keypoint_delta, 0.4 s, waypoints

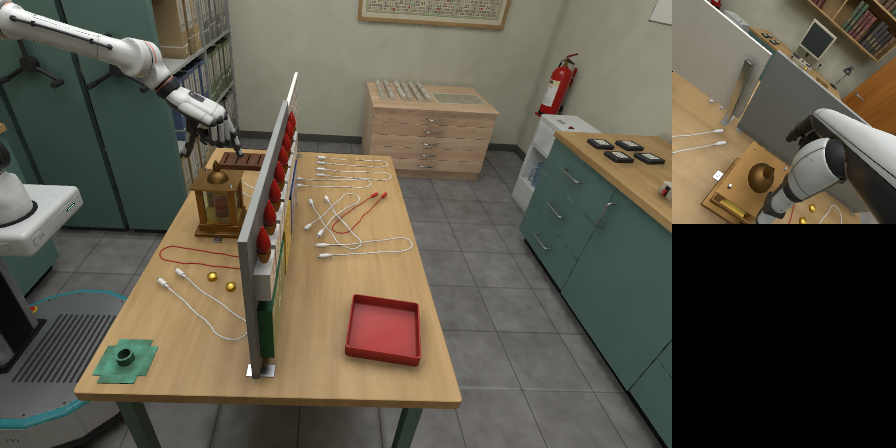R -327 491 1041, 3 100 2, 100 -3 6, 91, tips 21 -10 176, 22 142 178, 9 62 105, -14 57 94, -30 55 85. Base. Camera 753, 3 57 82, 100 -6 0

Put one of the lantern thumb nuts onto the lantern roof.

R507489444521498478476501514t500510501i499480500m500500500r500500500l500500500 B500500500
